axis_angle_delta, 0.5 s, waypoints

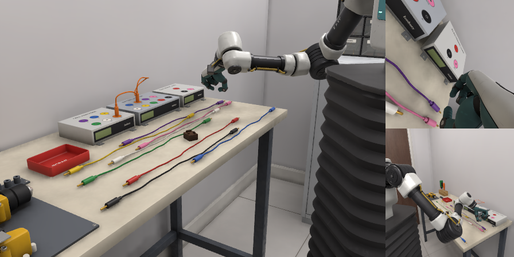R 353 -545 53, -34 -31 -89, 69 -73 -1, 10, tips 17 29 106, 18 64 108, 7 44 74, -10 40 66, -21 39 59. Base. Camera 599 807 390, -11 -94 -33, -99 12 -1

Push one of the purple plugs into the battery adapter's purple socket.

position: -0.1 0.0 -3.3; rotation: -0.77 0.64 0.01 0.6; gripper: 1.0; thumb: 0.0 0.0 0.0; index: 0.0 0.0 0.0; middle: 0.0 0.0 0.0; little: -0.1 0.0 0.0
base: 0.0 0.0 0.0
